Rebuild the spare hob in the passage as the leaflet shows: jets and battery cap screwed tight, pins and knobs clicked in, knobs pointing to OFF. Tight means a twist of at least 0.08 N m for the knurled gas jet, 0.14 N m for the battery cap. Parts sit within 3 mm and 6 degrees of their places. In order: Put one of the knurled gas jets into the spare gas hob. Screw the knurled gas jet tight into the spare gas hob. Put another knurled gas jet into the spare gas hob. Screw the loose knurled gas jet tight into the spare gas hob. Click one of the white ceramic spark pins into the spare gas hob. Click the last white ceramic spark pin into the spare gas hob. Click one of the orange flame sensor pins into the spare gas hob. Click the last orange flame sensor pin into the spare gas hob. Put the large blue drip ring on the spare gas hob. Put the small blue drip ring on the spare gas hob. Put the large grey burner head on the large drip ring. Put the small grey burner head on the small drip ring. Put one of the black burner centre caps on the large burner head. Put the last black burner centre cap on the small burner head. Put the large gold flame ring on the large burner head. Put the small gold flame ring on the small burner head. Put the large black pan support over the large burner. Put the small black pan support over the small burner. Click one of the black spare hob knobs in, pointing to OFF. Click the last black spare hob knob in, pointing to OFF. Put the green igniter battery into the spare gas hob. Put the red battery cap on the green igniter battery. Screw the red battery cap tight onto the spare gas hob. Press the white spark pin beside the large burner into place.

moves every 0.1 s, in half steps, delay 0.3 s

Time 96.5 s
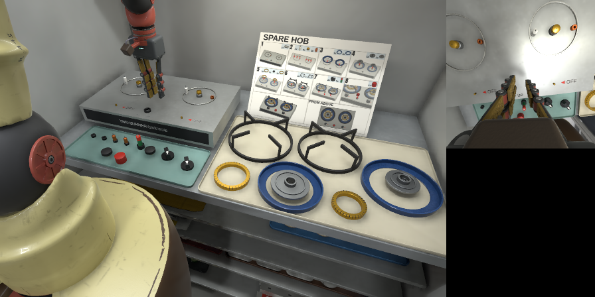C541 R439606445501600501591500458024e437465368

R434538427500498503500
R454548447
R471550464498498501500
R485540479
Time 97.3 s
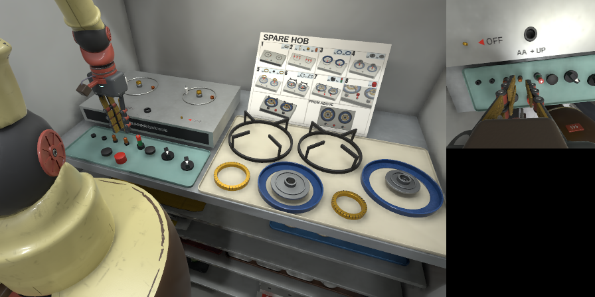C541 R418622423501600500592500461024e426466365

hold
hold
hold
hold
hold
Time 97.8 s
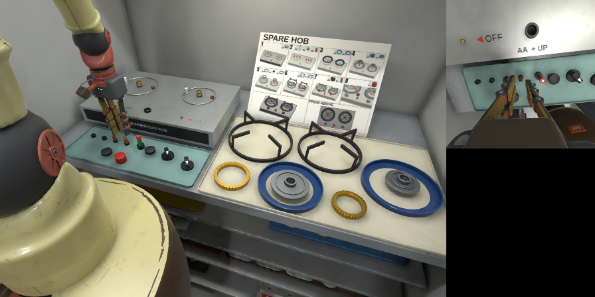C541 R417622423500600500592500461024e426466365

hold
R503510498
R503524498
R502534499
R502534499501500502476
R500526497
R502514496
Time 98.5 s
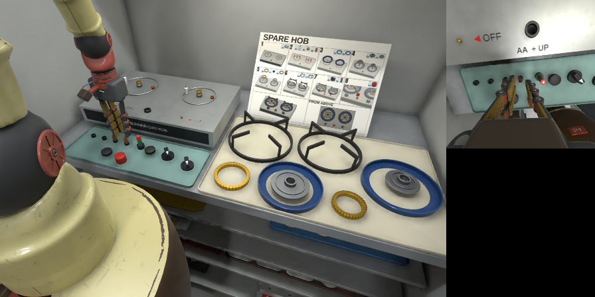C541 R418626423500600500592500461024e426469368

hold
hold
hold
hold
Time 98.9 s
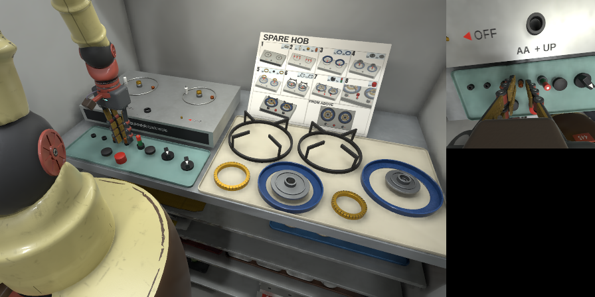C541 R418631423500600500592501461022e426471370

hold
hold
R500488497
R500480497
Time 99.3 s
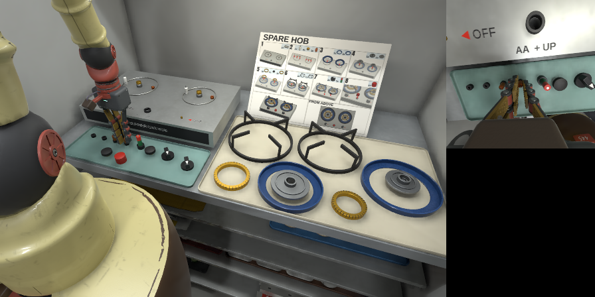C541 R418631423499600500592501461009e426472370

R502476499
R502480499
R502486499
hold
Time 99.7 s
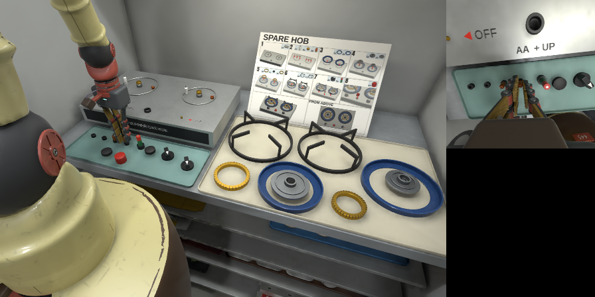C541 R418630423500600500592501461009e426470369

hold
hold
R500482497
R502466499
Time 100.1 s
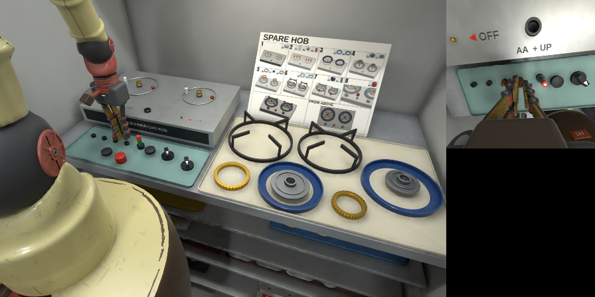C541 R418627423500600500592501461009e426469368

R501440502
R503426508
R511424542
R520438582
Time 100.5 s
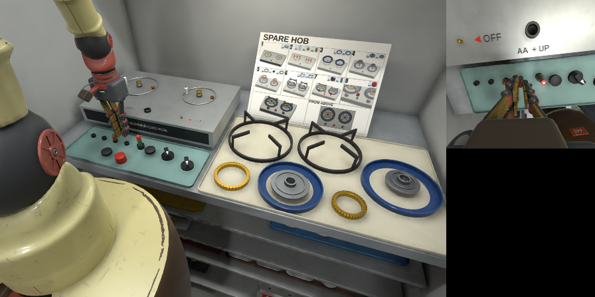C541 R418621423499600501592501461009e427465364

R528460613
R532480628
R531488631
R529488628
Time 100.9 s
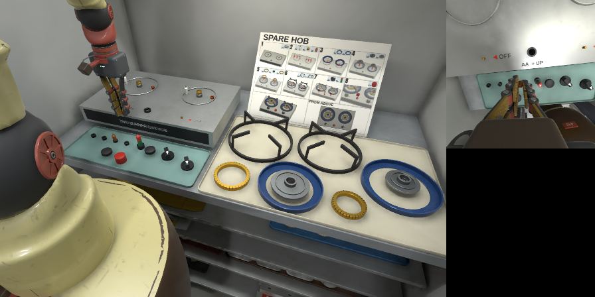C541 R420609435499600500592501461009e428462363

R530486622
R529488615
R525490598
R520492577
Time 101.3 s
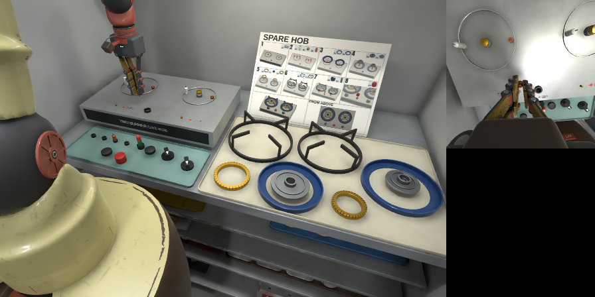C541 R427607466500600499592500460009e432474382

R512492551
R508494528
R505494511
R503496500
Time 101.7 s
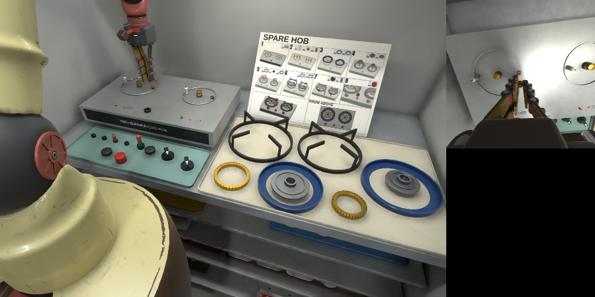C541 R431605483500600499592500460009e433484392

hold
hold
hold
hold
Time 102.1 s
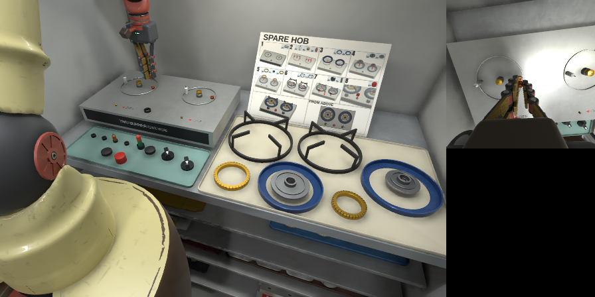C541 R432605485500600500592500460009e434484392

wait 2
R500508497
R499518498
R499524498
R502518499
R502512496
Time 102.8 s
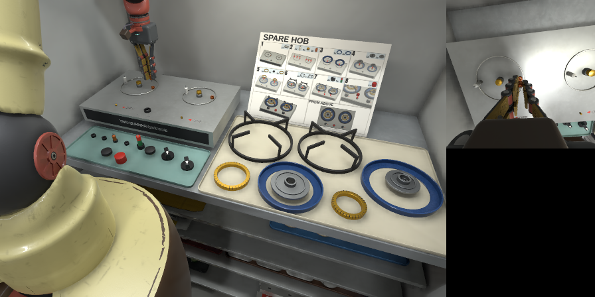C541 R432608485500600500592500460009e433486393

R502506496
R500502497
R502504499
R502506499
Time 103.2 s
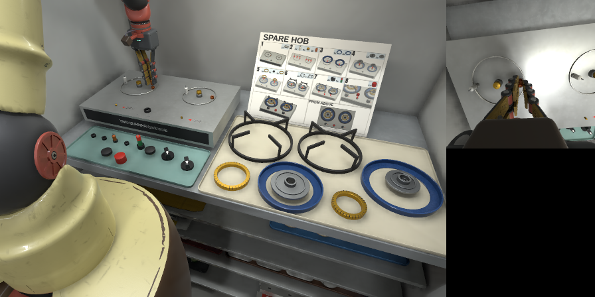C541 R432611485500600500592500460009e433487394

R502510499
R500514497
R500518497
R500520497
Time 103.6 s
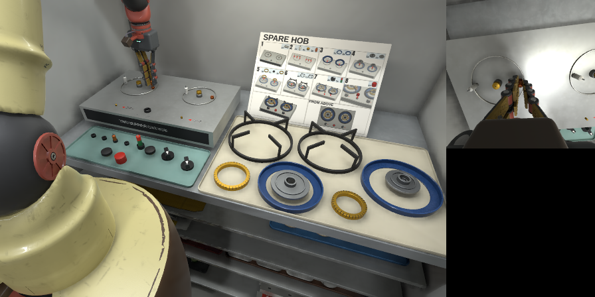C541 R432612485500600500592500460009e433488395

R500522497
hold
hold
R500502497
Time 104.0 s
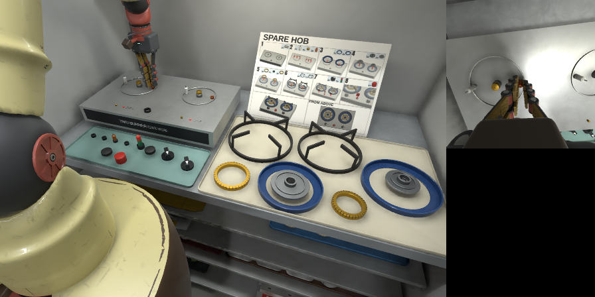C541 R432613485500600500592500460009e433489396

R502492499
R502490499
hold
hold
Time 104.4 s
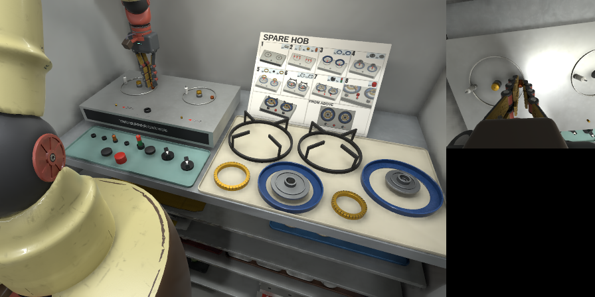C541 R432614485500600500592500460009e433489396

R500492497500500500515
R502496499
hold
hold
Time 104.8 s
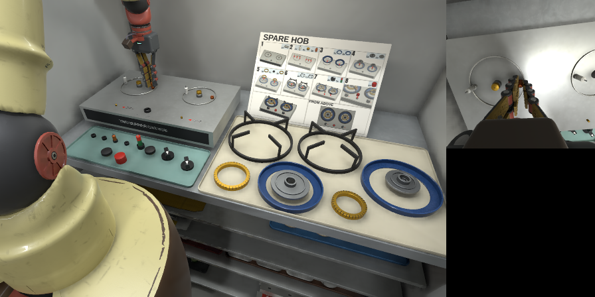C541 R432613485500600500592500460009e433489395

hold
hold
hold
hold
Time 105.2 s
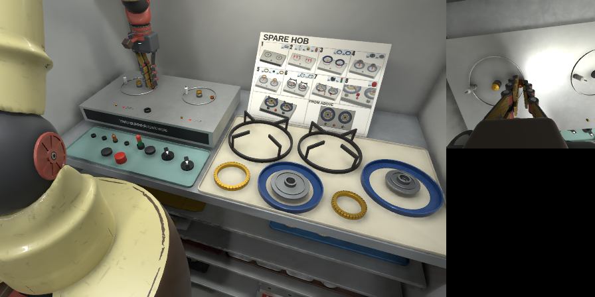C541 R432613485500600499592500460009e433489396

hold
hold
hold
R500482497
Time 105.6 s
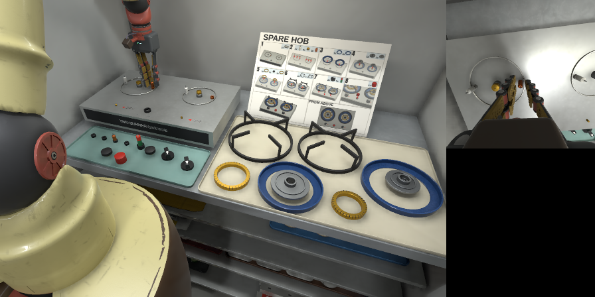C541 R432613486500600499592500460024e433489396

R499466496
R495446484
R487442462
R472458428500498500500
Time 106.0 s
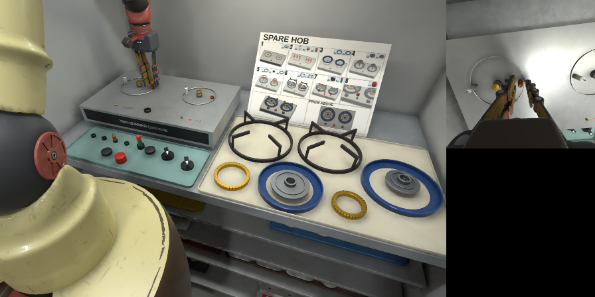C541 R432610486500600500592500460024e433487394

R459488396
R451510379500498500500
R450518378
R452524377498498501500
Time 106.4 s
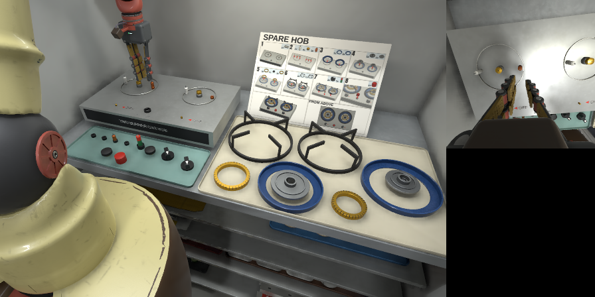C541 R427603475500600500592500461024e432479387

R453526378
R454526383498498501500
R457528390
R469542416497498500500
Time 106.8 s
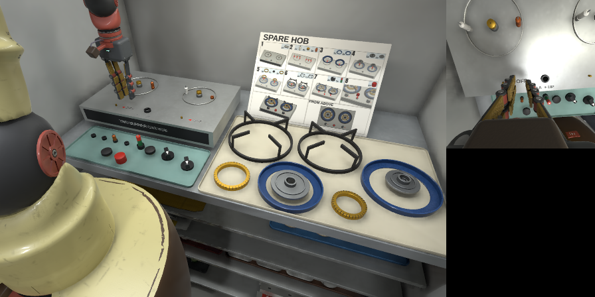C541 R416608449500600501593500463024e427468373

R481554447
R490548473
R495530484
R500510490
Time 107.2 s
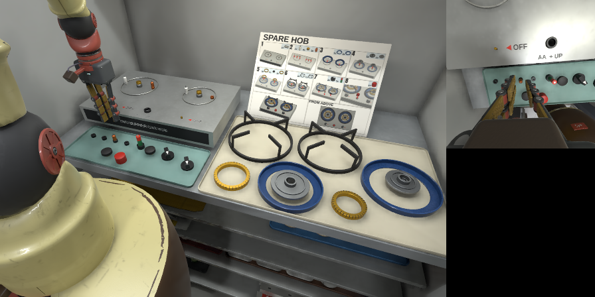C541 R408618429501600500593499464024e422466366

R501500492
hold
hold
hold
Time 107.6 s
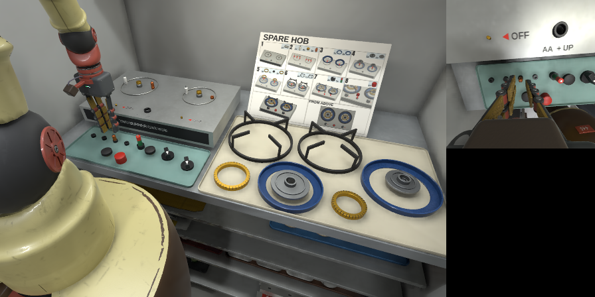C541 R407622427500600500593500464024e421468367

hold
hold
hold
hold
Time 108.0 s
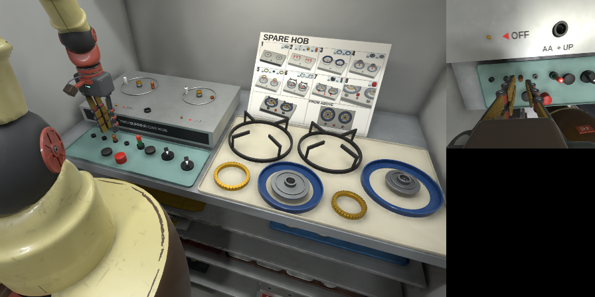C541 R407622427500600500593500464024e421468367

hold
R500510497
R500524497501498502500
R500534497
R502532499500500500476
R502524499
R502514499
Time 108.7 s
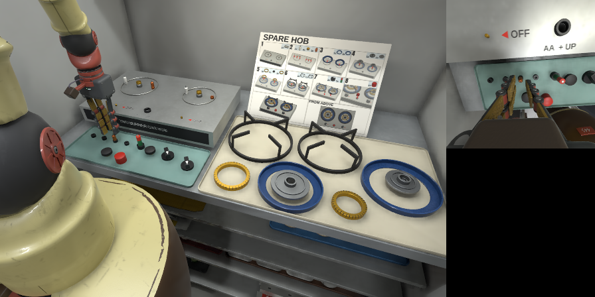C541 R407625426500600500593500464024e420470369

hold
R502498496
hold
hold
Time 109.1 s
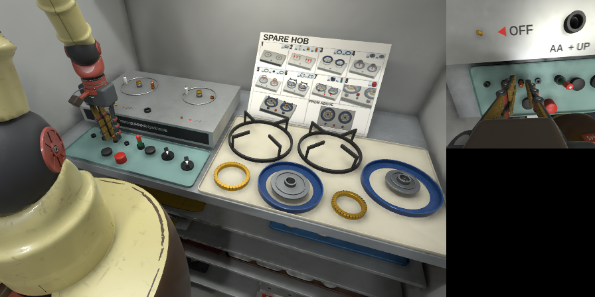C541 R407631427500600499593500464018e420474372

hold
hold
R502488499
R500480497
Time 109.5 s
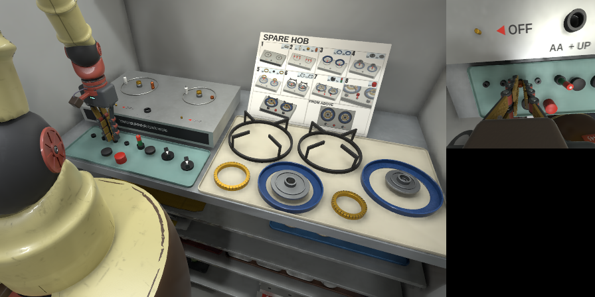C541 R407631427500600500593500464009e420473372

R500476497
R500480497
R502488499
hold
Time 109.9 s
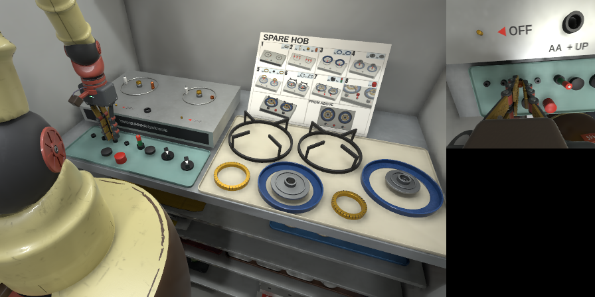C541 R407629427500600500593500464009e420472371

R502496499
hold
R502492499
R502482499
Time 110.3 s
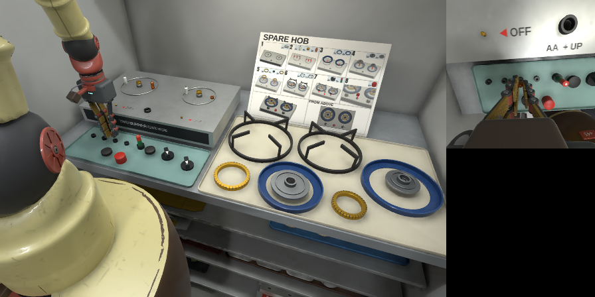C541 R407628427500600499593500464009e420471370

R502466499
R503444498
R511428502
R541426515500500500500
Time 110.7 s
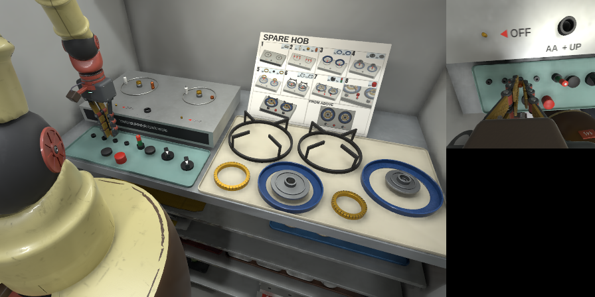C541 R407626427500600500593500464009e420470369

R575434532
R603452546
R616468554500500500500
R621482553
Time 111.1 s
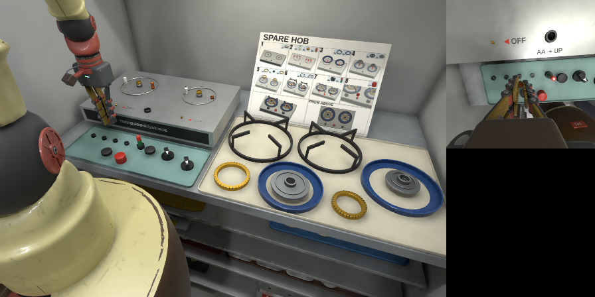C541 R412612429500600500593500464009e426462362

R621486553
R621486553
R621488553
R622490552
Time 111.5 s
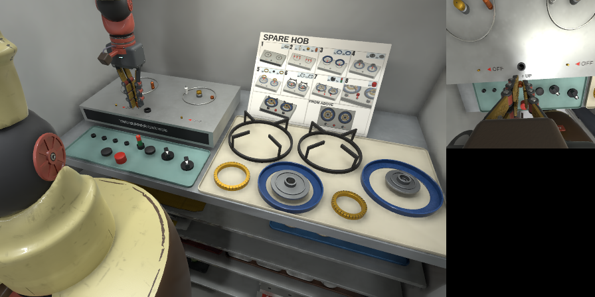C541 R437606440499600500593501464009e437463366

R622490552
R618490553
R611494550
R594502540
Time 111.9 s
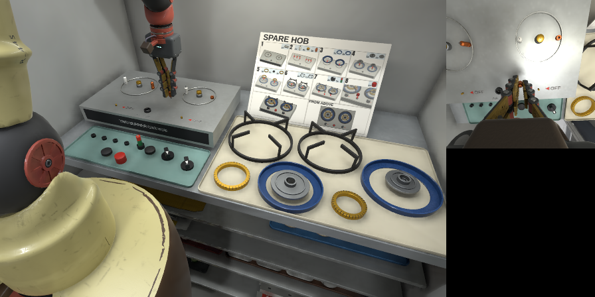C541 R462604452499600499593501464009e449468373

R575510532
R551510522
R531506512
R515502504
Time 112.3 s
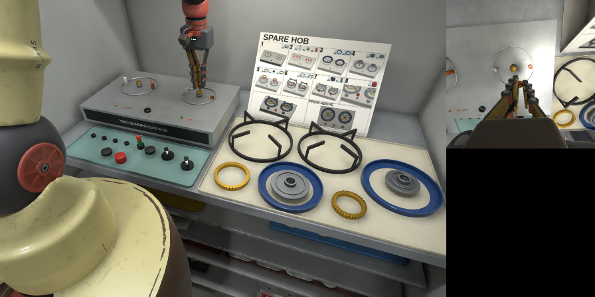C541 R484603462499600499593501464009e459475380

hold
hold
hold
hold
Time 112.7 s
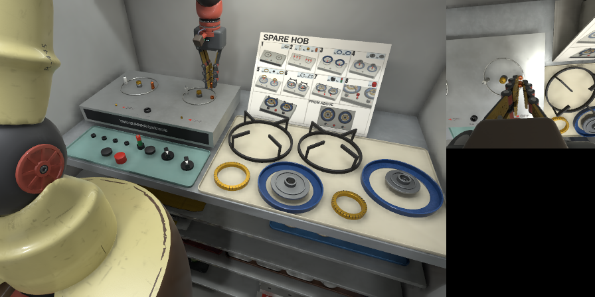C541 R490605464500600500593500464009e461478381

R499498498
R499498498
R499498498
hold
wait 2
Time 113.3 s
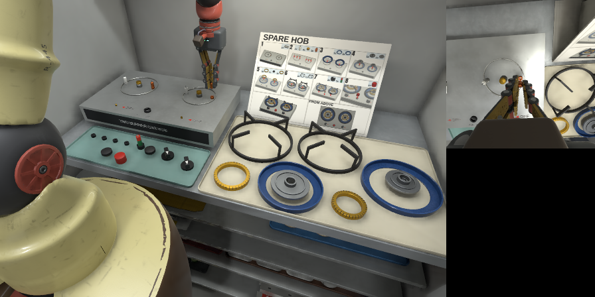C541 R489605465500600500593500464009e461478381

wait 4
R500496497
hold
hold
R500508497
R500518497
R499524496
R500518497
R500512497503500500500
R500506497
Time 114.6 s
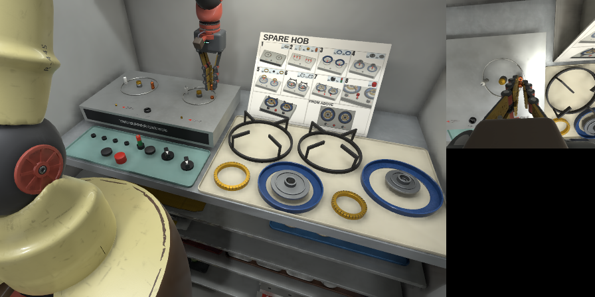C541 R489608465500600500593500464009e461480383

R500504497
R500504497
R500506497
R500508497
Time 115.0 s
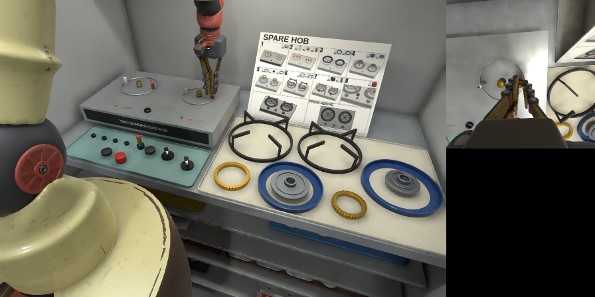C541 R489611464500600501593501464009e462480383

R500512497
R500516497
R500520497
R499520496
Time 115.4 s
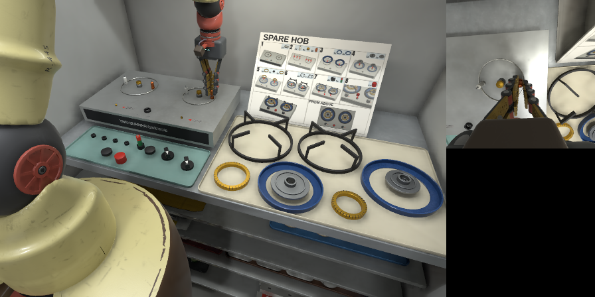C541 R489612464500600501593501464009e462481383

R499516496
hold
hold
R500502497
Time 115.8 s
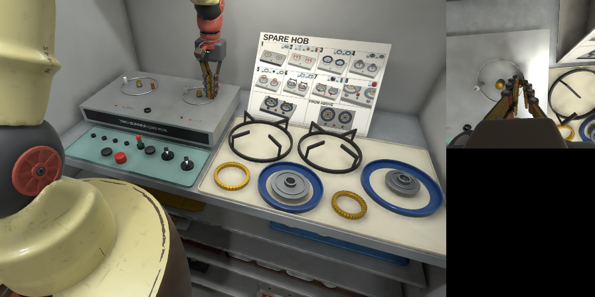C541 R489614464500600501593501464009e462482384

R500492497
R500490497
hold
hold
R500492497500500500515
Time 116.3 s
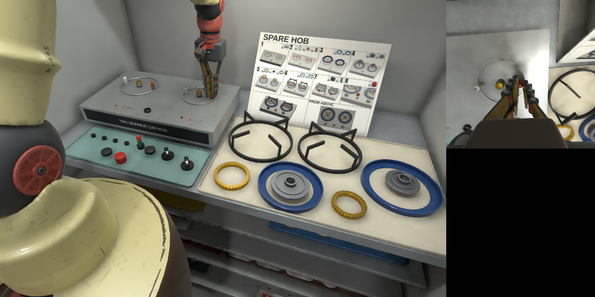C541 R489614464500600500593500464009e462482384

R500496497
hold
hold
hold
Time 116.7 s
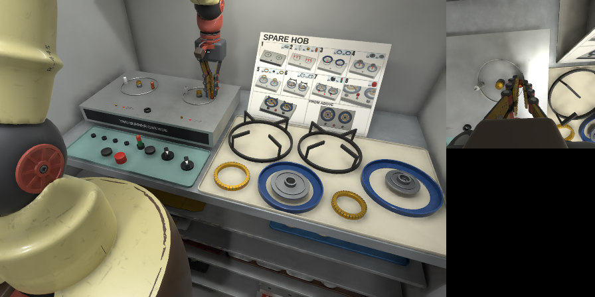C541 R489613464500600501593501464009e462481384

hold
hold
hold
hold
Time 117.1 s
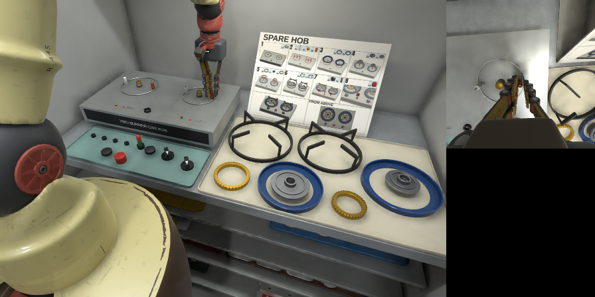C541 R489613464500600500593501464016e462481384

hold
R499482498
R502466496500500500491
R513446488
R529442472
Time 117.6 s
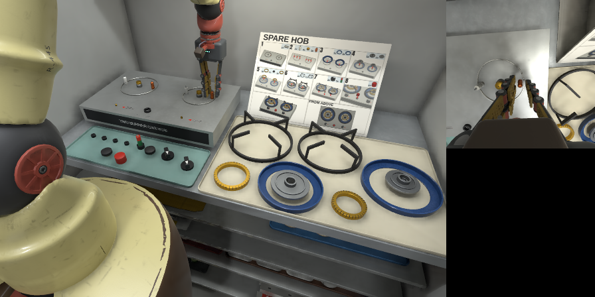C541 R489613464500600500593500464024e462481383

R559458449500498500500
R587486426500496500500
R602506413
R607508412500496500500
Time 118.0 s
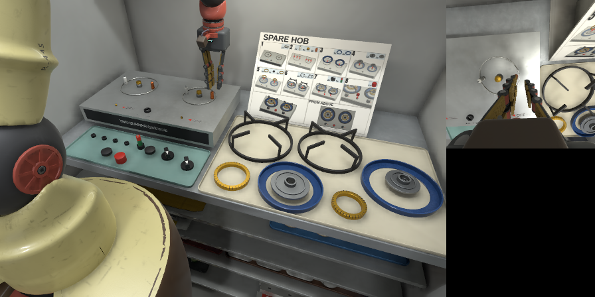C541 R496603459500600501594500465015e464475377

R605512410
R603512410499496498500
R601512411
R602510413499496498500
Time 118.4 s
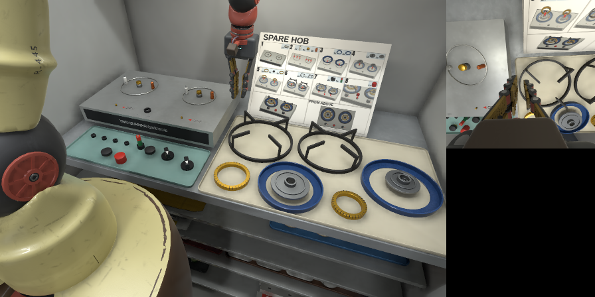C541 R518605441499600501595501467015e474473368

R602512413
R602512413499496498500
R601512411
R602510413500496497500
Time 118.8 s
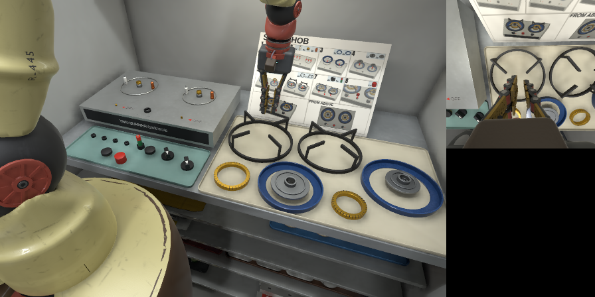C541 R537607425499600501595501470015e482473362

R602510413
R602510413499496498500
R602510413
R601512414499496498500
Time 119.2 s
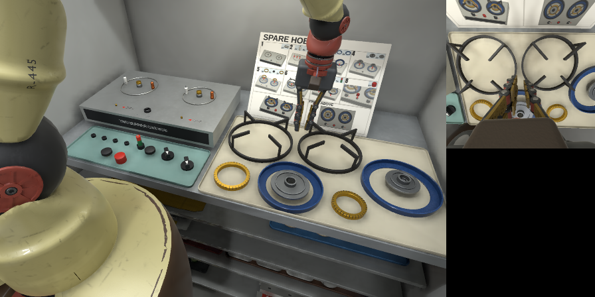C541 R562611404499600501596501472015e497477353

R599514415
R591516421500498497500
R570530439500498497500
R545544460
